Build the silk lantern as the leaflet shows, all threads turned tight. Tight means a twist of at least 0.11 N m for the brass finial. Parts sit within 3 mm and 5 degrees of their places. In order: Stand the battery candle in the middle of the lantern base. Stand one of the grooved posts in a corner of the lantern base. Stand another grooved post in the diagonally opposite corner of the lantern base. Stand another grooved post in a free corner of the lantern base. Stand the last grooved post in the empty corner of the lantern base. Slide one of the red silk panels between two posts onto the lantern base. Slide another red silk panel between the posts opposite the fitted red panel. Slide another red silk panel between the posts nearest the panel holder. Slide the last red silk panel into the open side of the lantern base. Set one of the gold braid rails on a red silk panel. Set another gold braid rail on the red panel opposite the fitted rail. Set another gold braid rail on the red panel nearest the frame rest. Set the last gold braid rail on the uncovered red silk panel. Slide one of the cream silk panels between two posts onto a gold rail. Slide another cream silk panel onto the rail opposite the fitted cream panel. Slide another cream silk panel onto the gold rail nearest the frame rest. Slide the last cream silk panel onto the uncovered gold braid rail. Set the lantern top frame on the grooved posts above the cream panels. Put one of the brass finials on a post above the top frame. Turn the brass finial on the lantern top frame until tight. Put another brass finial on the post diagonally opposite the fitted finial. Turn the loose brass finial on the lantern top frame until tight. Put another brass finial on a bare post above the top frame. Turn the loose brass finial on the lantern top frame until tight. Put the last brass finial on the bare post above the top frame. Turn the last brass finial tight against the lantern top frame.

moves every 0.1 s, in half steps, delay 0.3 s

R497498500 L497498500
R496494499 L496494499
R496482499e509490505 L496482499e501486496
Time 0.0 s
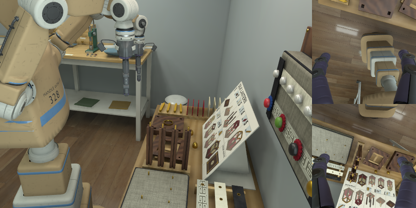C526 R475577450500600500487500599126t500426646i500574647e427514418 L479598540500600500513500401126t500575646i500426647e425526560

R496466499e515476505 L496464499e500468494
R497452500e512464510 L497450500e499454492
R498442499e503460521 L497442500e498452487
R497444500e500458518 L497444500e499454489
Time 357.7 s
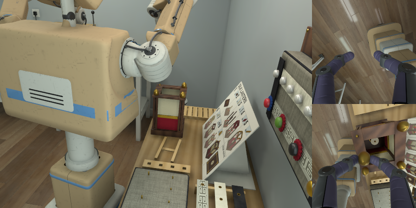C526 R506595540500600498597500478017t500483646i500517647e516513486 L406595554499600500584501446037t500527646i500474646e357508536

R505524497
R504508495
R501498496502500501500
hold
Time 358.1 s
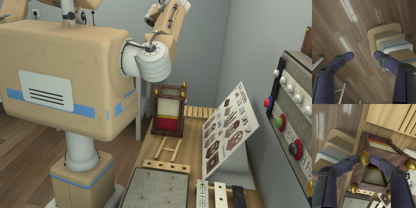C526 R505605544500600499599500511017t500483646i500517646e515519490 L406595554499600500584500446037t500527646i500474646e357508536

hold
hold
hold
R502496494
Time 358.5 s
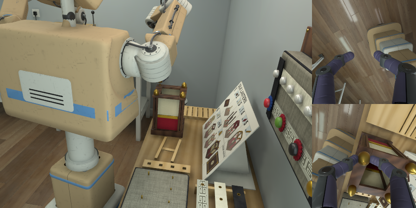C526 R505605544500600500599500511017t500483646i500517646e515519489 L406595554499600500584500446037t500527646i500474646e357508536

hold
R504498495
hold
R501498496
hold
R501500496
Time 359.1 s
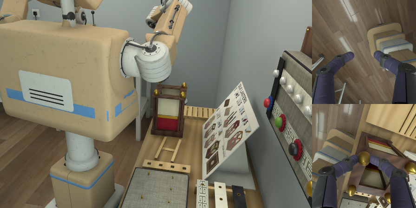C526 R506605544500600500599500511017t500483646i500517646e516519489 L406595554499600500584500446037t500527646i500474646e357508536

R501504496
R500508494
R500508494
R501508496
R500506497
R500506497
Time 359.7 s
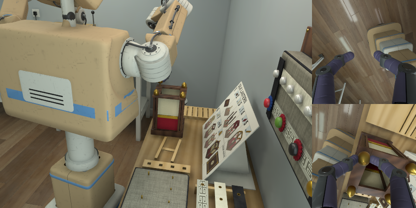C526 R506607544500600500599500511017t500483646i500517646e516519490 L406595554499600500584500446037t500527646i500474646e357508536

R500508494
R501506496
R501502496
R501496496
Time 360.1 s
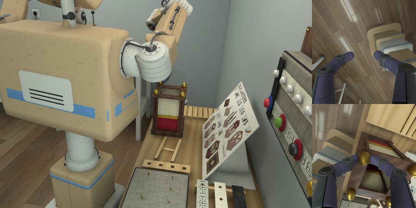C526 R506609544500600500599500511017t500483646i500517646e516521490 L406595554499600500584500446037t500527646i500474646e357508536

hold
hold
hold
hold
hold
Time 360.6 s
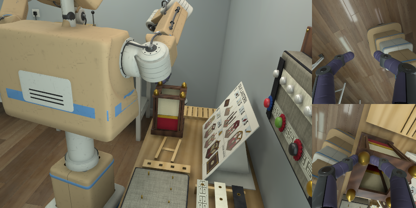C526 R506609544500600500599500511017t500483646i500517646e516521490 L406595554499600500584500446037t500527646i500474646e357508536

R500498497500548500500e502522510
R500498497500598500500
R500498494500620500500
R500498494500622500500
R500498494498622499500e496520507
R501498496498624499500e489510507
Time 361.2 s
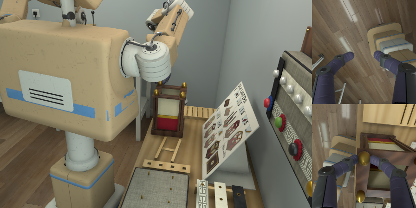C526 R506609544500600500595500468017t500483646i500517646e518525491 L406595554499600500584500446037t500527646i500474646e357507536

R498498496500622500500e492502503
R498498496500624500500e496502502
R501498496500626500500e495502503
R501498496500626500500
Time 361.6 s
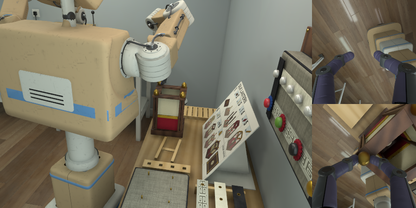C526 R506609544500600500537500407017t500483646i500517646e519526492 L406595554499600500584500446037t500527646i500474646e357508536

R500498497500624500500e495506503
R500498497500624500500e492502503
R498498496500622500500e489498504
R500498497500624500500e493502502
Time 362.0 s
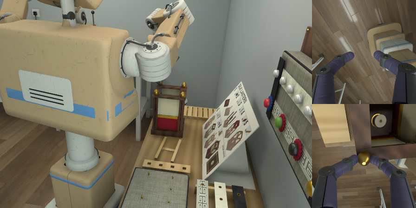C526 R506609544500600500450500413017t500483646i500517646e519527492 L406595554499600500584500446037t500527646i500474646e357508536

R501498496500622500500e493506505
R501498496500622500500e495504503
R501498496500624500500e495502503
R501498496500622500500e493506505
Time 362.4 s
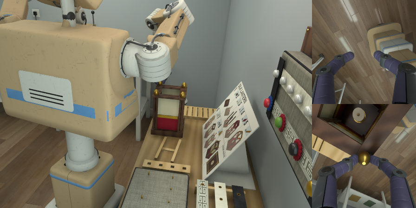C526 R506609544500600500402500482017t500483646i500517646e519526492 L406595553499600500584501446037t500527646i500474646e357508536

R501498496500624500500e493506505
R501498496500624500500e495504503
R501498496500624500500e495504503
R501498496500624500500t500513495i500481492e493506505
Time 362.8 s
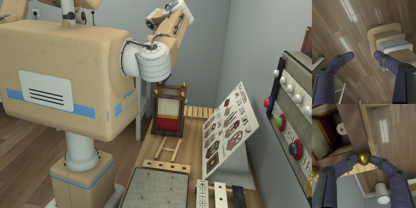C526 R506609544500600500423500564017t500483646i500517646e518527492 L406595554499600500584500446037t500527646i500474646e357508536

R501498496500626500500t500504499i500493498e496504502
R501498496500614500500t500499500i500501500
R501498496501576498500t500497500i500503500
R501500496500524500500t500495500i500505500
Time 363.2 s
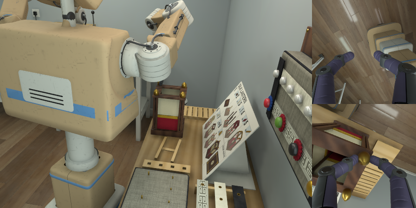C526 R506609544500600499500501600018t500482646i500517646e518527492 L406595554499600500584500446037t500527646i500474646e357508536

R500498494500460500500
R500498494502412501500
R500496494502386501500
R501498496500384500500
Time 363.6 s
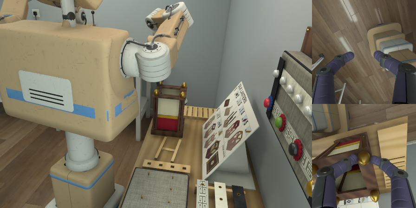C526 R506610544500600499540501592026t500478646i500521647e518528492 L406595554499600500584500446037t500527646i500474646e357508536

R501498496500382500500
R500498497500384500500
R501498496500384500500
R501498496500384500500e496502502
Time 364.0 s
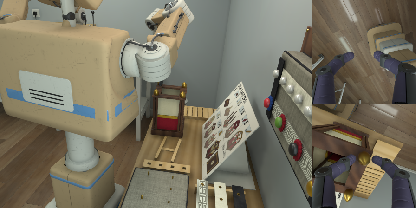C526 R506609544500600500463500593029t500476647i500523647e518524491 L406595554499600500584500446037t500527646i500474646e357508536

R501498496502382501500
R501498496502382501500e502508504
R501496496500382500500
R501498496500386500500e496508505
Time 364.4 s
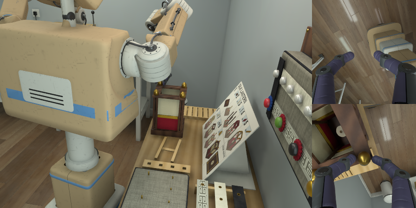C526 R506609544500600500407500536029t500476647i500523647e517522491 L406595554499600500584500446037t500527646i500474646e357508536

R498498496500386500500
R501498496500382500500e496508505
R500496497500382500500
R501498496500382500500e496508505
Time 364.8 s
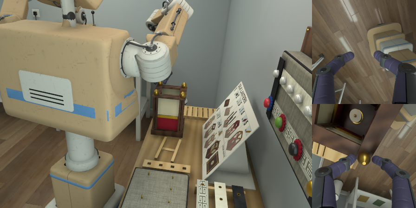C526 R506609544500600500411500455029t500476647i500523647e517522490 L406595554499600500584500446037t500527646i500474646e357508536

R501498496500384500500e496508505
R501498496500382500500e497508503
R501498496500384500500e495506503
R500498494500384500500
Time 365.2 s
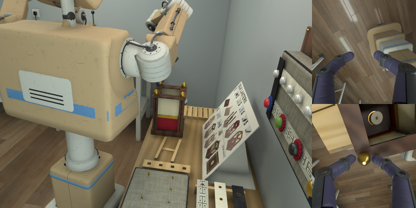C526 R506609544500600500474500404029t500476647i500523647e517522491 L406595554499600500584500446037t500527646i500474646e357508536

R501498496500384500500e495504503
R501496496500382500500e496506505
R501498496499382502500e497506503
R501498496500382500500e497504503
